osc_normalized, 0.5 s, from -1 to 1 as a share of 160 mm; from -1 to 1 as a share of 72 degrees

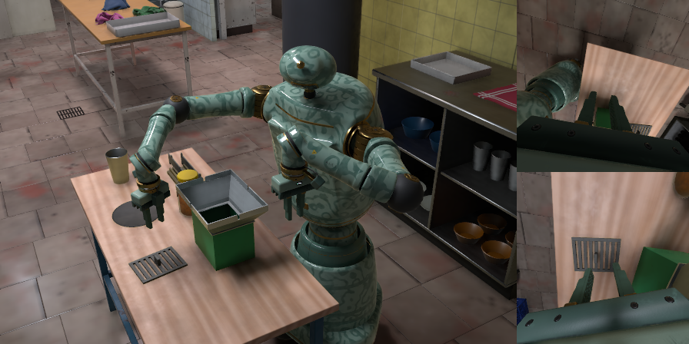R 631 -167 151, -1 0 -100, -99 -14 1, 35. L 431 243 286, 0 -1 -100, 98 -22 0, 24. Base. Camera 1276 1130 1111, -55 -67 -49, -76 65 -4

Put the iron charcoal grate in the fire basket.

[0.112, 0.105, -0.430, 0.002, 0.000, -0.174, 0.36, 0.116, 0.445, 0.028, 0.000, 0.000, 0.000, 0.56, 0.000, 0.000, 0.000]
